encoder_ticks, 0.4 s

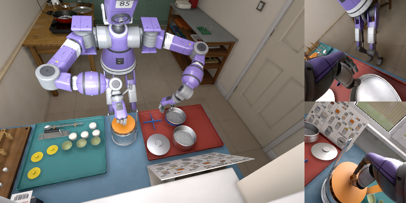R joints 107 32 -100 122 38 -81 92, 467 -24 142, 0 0 -100, 100 10 0, 4, tips 15 33 124, 16 61 125, 7 45 62, -10 43 55. L joints 106 70 -104 107 110 -66 -94, 368 274 82, 7 12 -99, 49 86 14, 21, tips 16 -29 124, 21 -65 125, 4 -65 125, -13 -66 122. Torso joints 416. Base. Camera 990 -51 879, -65 22 -73, 22 97 10
3270,2411,914,3431,2475,1123,3091,4,15,33,124,16,61,125,7,45,62,-10,43,55,3255,2850,862,3263,3301,1300,983,21,16,-29,124,21,-65,125,4,-65,125,-13,-66,122,416,0,0,2048

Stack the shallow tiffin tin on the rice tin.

3230,2412,897,3411,2425,1150,3098,0,16,48,119,17,47,120,7,45,62,-10,43,55,3199,2819,852,3222,3280,1352,964,12,15,-34,124,21,-62,125,4,-60,125,-13,-60,122,416,0,0,2048
